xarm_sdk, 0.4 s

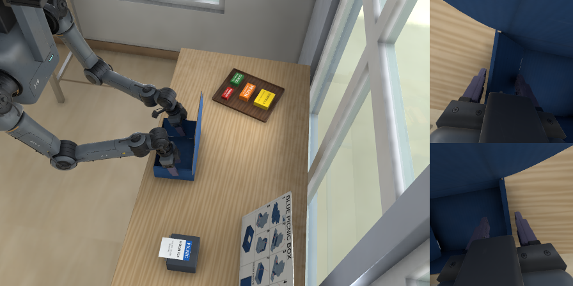R 594 -105 857, 28 2 -96, 8 -100 0, 54. L 581 124 834, 33 2 -94, 7 -100 0, 60. Base. Camera 834 -971 2324, -5 57 -82, 99 16 4
right.set_servo_cartesian([594.0, -105.0, 856.6, 179.9, -16.4, 4.7])
right.set_gripper_position(484)
left.set_servo_cartesian([580.6, 123.6, 833.8, 179.8, -19.3, 3.8])
left.set_gripper_position(547)
base.move(0.0, 0.0, 0.0)

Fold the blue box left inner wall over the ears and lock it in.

right.set_servo_cartesian([593.8, -104.7, 856.5, 179.8, -16.5, 4.7])
left.set_servo_cartesian([578.6, 130.4, 817.2, 181.9, -23.4, 3.1])
left.set_gripper_position(313)
base.move(0.1, 0.0, 0.0)
